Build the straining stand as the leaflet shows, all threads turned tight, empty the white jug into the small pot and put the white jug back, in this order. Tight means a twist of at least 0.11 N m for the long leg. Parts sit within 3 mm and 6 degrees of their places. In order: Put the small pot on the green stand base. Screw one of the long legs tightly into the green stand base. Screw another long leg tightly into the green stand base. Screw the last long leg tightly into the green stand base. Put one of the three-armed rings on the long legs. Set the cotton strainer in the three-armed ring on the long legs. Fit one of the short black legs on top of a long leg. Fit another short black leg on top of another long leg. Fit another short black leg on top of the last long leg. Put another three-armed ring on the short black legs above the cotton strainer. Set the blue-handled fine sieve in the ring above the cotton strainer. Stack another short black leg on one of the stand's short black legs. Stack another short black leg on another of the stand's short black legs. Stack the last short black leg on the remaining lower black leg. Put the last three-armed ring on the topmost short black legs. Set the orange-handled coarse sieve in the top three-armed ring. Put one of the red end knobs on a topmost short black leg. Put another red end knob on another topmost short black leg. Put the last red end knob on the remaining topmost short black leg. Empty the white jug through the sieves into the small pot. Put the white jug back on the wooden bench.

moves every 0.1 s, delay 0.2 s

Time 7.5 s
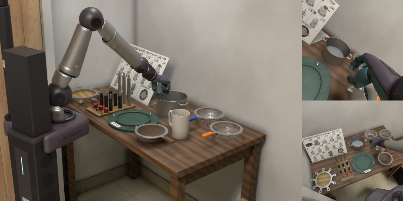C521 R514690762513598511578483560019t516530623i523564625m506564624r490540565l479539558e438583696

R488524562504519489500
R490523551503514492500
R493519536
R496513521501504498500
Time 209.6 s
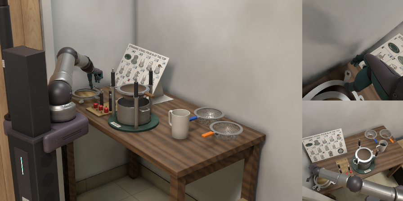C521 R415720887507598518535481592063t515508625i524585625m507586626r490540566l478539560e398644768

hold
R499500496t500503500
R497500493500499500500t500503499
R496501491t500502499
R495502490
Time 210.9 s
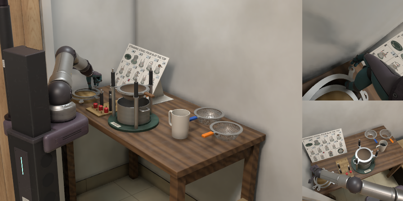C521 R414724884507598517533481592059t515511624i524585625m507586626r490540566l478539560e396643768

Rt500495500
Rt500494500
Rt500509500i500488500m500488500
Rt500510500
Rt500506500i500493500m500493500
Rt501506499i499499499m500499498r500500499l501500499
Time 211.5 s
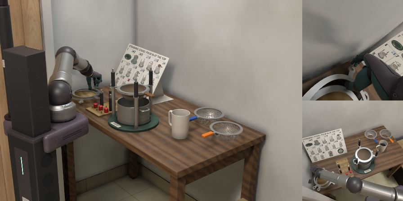C521 R414725884507598517533482592056t515511625i524582626m507583626r490540566l478539560e396643768

Rt501516497i499494499m499494497r500500497l501500497
Rt502525494i498489498m499489496
R500495499t502523495i499488498r500500497l501500497
R500491499t502524495i499485498m500486497r500500497
R500487498l500500498
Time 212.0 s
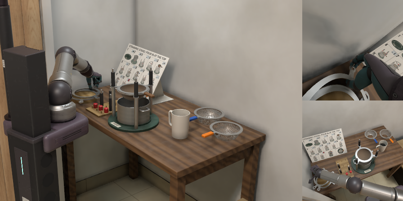C521 R414725884507598517533481592043t515519624i524577625m506577625r490540564l479539557e396643768

R500485498500500500500r500500497l500500498
R500486498t502525494i498486497m500487497l500500498
Rt501508499i499494499m500494500r500501497l500501498
Rt500501500i499498500m500496500l500501498
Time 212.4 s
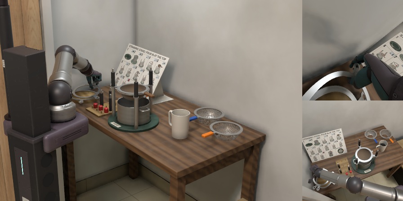C521 R414722884507598518533481592020t515533622i524567624m506567623r490540560l479539555e396641767

Rt500498501i500501501m501498500r500501498l500501498
R500498499t500497501i500502501m501499500r500501499
Rt500497501i500502501m501500500r500502499l500501499
Rt500497501i500503501r500501501l500500501
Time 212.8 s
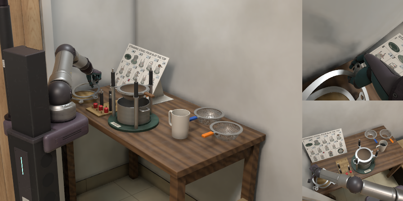C521 R414721884507598518533481592021t515531623i523566624m506567624r490541557l478541552e396640767

R500500499t500497500i500502500m500501500r500500502l501500502
R500503498m500501501r500499503l501499503
R500507498t501501500i500499500m500499501r500499503l501499503
R500510498r500499503l500499503
R500509499t500501500r500500503
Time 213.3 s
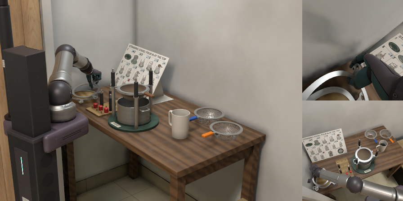C521 R414721884507598517533481592029t515525624i524569625m506569624r490541559l479541553e396640767

R500507499l500500502
Rr500500502
hold
Rm500499500l500500501
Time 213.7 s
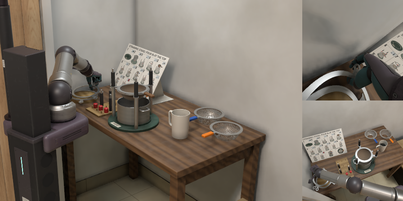C521 R414724884507598517533481592028t515525624i524568625m506568625r490541563l479540557e396642768

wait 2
R500499498m500499500
Rt500499500m500499500
Rt500498500i500502500m500502500
Rt500496500i500505500m500504500
Rt500489500i500511500m500512499
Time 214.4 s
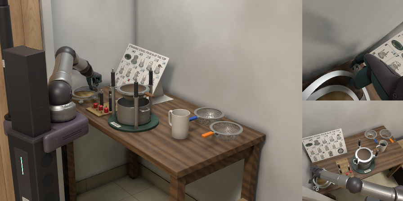C521 R414725884507598517533481592029t515525624i524568625m506569626r491541564l478540558e396643768

Rt500482500i500515500m500518499r500500501l500500501
Rt500486500m500517498r500500502
Rt500494500m500508499
Rm500499500
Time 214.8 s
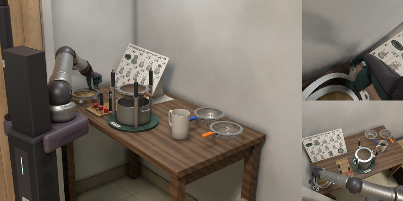C521 R414725884507598518533481592058t515511624i524582626m507585625r491541565l478540559e396643768

Rm500496501l501499501
Rt501497500m500496501
Rt501496500
hold
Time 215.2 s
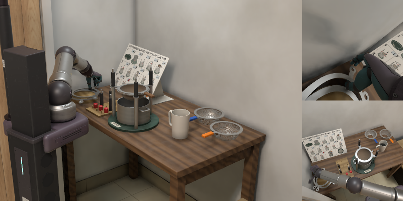C521 R414725884507598518533481592061t515510624i524585625m507586625r491541566l479539560e396643768

Rt501495500
hold
hold
Rt501495500
hold
Rt501494500
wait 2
R499497497
R497494497
R496489497501499500500t500494500
R495486499t500494500
R497488503t500494500
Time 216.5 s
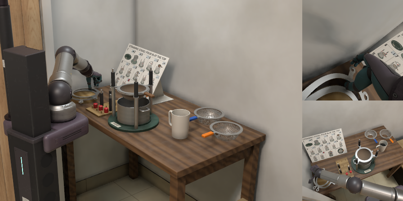C521 R414724884507598517533481592061t515509624i524585625m506585625r491541566l479539560e396642768

R500492507
R503496509t500501500
R504498508t500504500
Rt500505500
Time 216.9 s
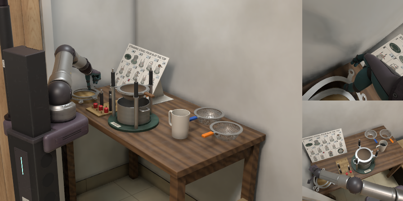C521 R412721885507598518533481593067t515503625i524585625m506585625r491541566l479539560e396641767

Rt500506500
Rt500505500
Rt500505500
hold
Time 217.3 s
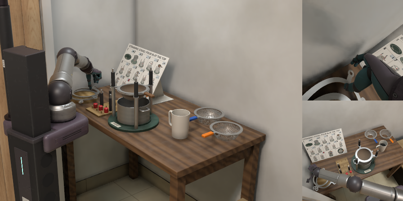C521 R413721887507598518533481593064t515506624i524585625m506585625r491541566l479539560e398644768

hold
hold
R501498496500503500500
R501498494500506500500
R502500493501507500500
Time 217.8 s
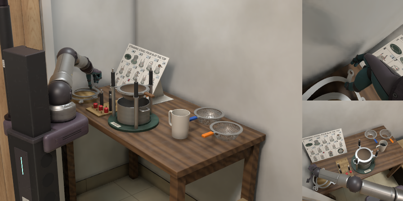C521 R413721887507598518533481593061t515509624i524585625m506585625r491541566l479539560e398644768

R502502493501506500500t500499500
R501506495500504500500t500498500
R501508497
R501510498
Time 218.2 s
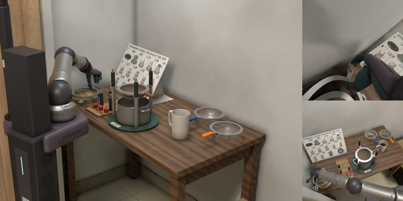C521 R414721886508598518539480590060t515510624i524585625m507585625r491541566l479539560e394643768

R500509498
R500505498
hold
hold
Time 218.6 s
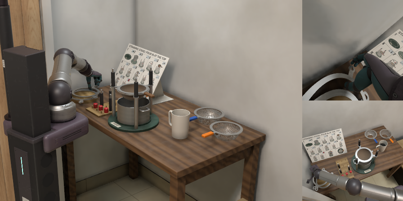C521 R414724885508598517540481589061t515509624i524585625m507585625r491541566l479539560e394645768

hold
Rt500512500i500488500m500488500
hold
Rt500501500i500497500m500496500
Rt500503500m500501499r500500499l500500499
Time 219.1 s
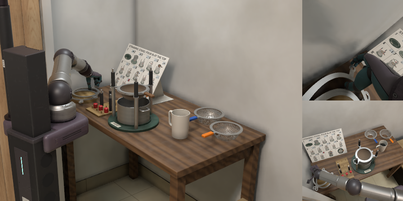C521 R414725885508598518540481589056t515511625i524582626m507582626r491541566l479539560e393646768

Rt501514498i499497499m500497498r499500497l500500498
R500499499t502524495i499491498m499491497l501500497
R500496499t502520495m499490497r500500497
R500492499t502523495i499485498m500484497r500500497l501500497
R500487498
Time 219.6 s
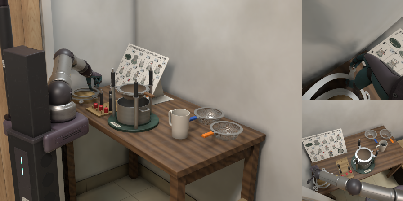C521 R414725885508598517540481589044t515519624i524578625m506578625r490540564l479539558e393646768

R500485498r500500497l500500498
R500486499t501524494m500487496l500500498
R500490499t501525494r500501497l500500498
hold
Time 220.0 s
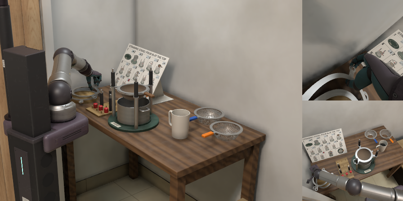C521 R414723885508598518540480589043t516518624i525576625m506576625r490540560l479539555e393644768

R500496498r500501498l500501498
hold
hold
Rr499501499l500501499
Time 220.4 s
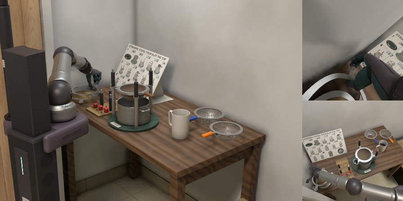C521 R414721886508598518540480589043t516518624i525576625m506576625r490541558l479539553e393643768

hold
R500498498499500501500
R500497498
hold
R500497498
hold
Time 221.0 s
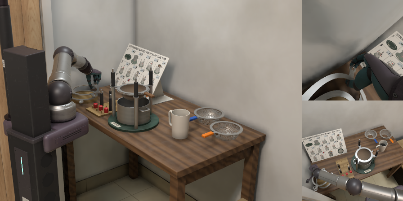C521 R414721885508598518540480589043t516518624i525576625m506576625r490542556l478541551e393643768

hold
R501495498499500500500
R502491497498500500500
R505484495
R510477493497501500500
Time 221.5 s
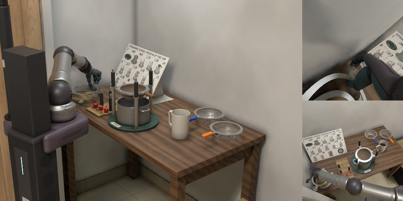C521 R414720885508598518540481589043t516518624i525576625m506576625r490542556l478541551e394642768

R517470489
R524464486497502500500
R531459481498504500500
R537457477498505500500t500525494i497487498m500488497r500501499l500501500
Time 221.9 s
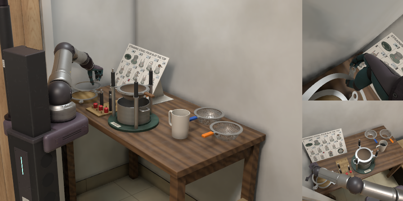C521 R418713883509598516541482589043t516518624i525576625m506576625r490542556l478541551e395637766

R543457473499506500500
R546459470499506500500
R547461468499507500500
R547463466499508501500
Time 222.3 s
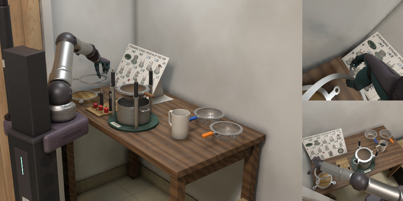C521 R431699876510598514546483587043t515518624i524576625m506576625r490543556l478542551e399624762

R547464465499508501500
R547465463499508501500
R547466462498507500500
R547468461498507500500
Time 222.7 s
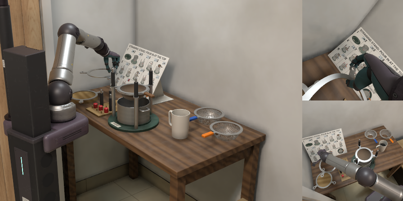C521 R447687865511598514554483583043t515518624i524576625m506576625r490543556l478542551e403611754

R546469460499507500500
R546469458499508500500
R545470456499508500500
R543471455499508501500
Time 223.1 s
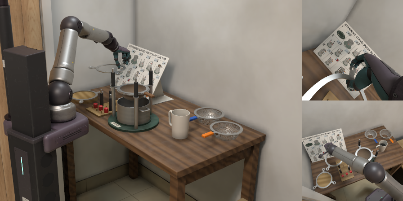C521 R462677852512599512560483578043t514518624i524576625m506576625r490543556l478542551e408602746

R542472453499508501500
R541472452499507501500
R539473450499507500500
R537475448499507500500
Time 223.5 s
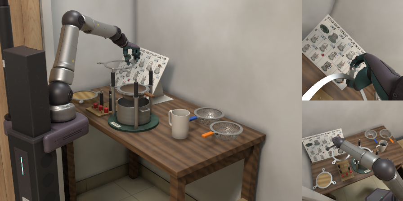C521 R477668837513599511567483572043t514518624i524576625m506576625r490543556l478542551e412594737

R534477446499508500500
R531479444499507501500
R528482441499507501500
R524486440499506501500
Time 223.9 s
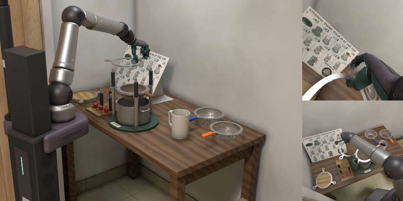C521 R489660819514598510573483566043t514518624i524576625m506576625r490543556l478542551e414587727

R518492442
R513497446499503501500
R509502454
R505505463
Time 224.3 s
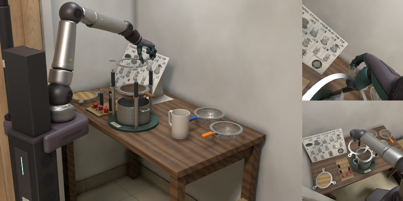C521 R497656800515599509577483561043t514518624i524576625m506576625r490543556l478542551e414581715

R502506474
R500505483
R499503491
hold
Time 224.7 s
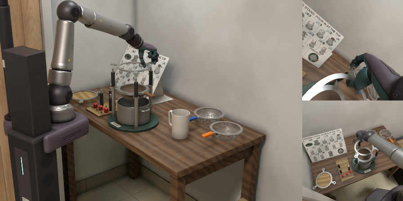C521 R499658788515599508578484561043t514518624i524576625m506576625r490543556l478542551e413578707

hold
hold
R500499499500501501500
hold
hold
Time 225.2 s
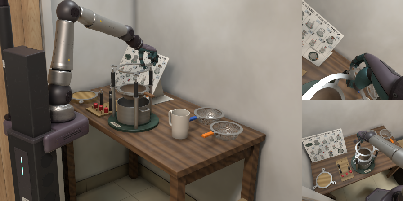C521 R498659787515599508578484561043t514518624i524576625m506576625r490543556l478542551e413578706

hold
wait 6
R499501499500499500500
R499504499
R499505499500499499500
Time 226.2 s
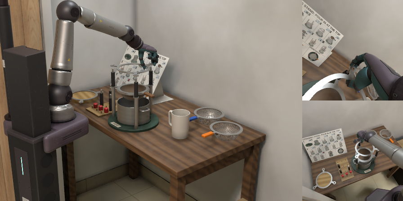C521 R499659787514599508578483560043t514518624i524576625m506576625r490543556l478542551e413578706

R499505499500499500500
R499505499500498500500
R500504499
R500503499500500501500
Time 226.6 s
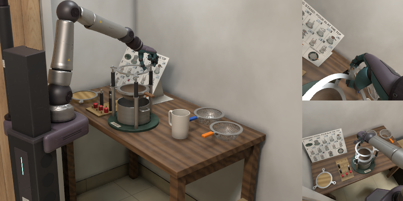C521 R498660787515598509577482561043t514518624i524576625m506576625r490543556l478542551e413578707

R499502499499503501500
R499502499
R499501499499500500500
hold
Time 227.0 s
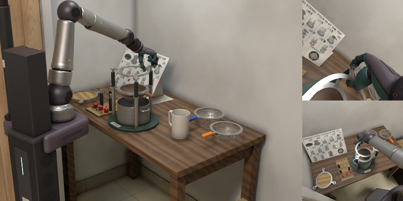C521 R498662787515598509577482561043t514518624i524576625m506576625r490543556l478542551e413578707

hold
hold
R500499499500500501500
hold
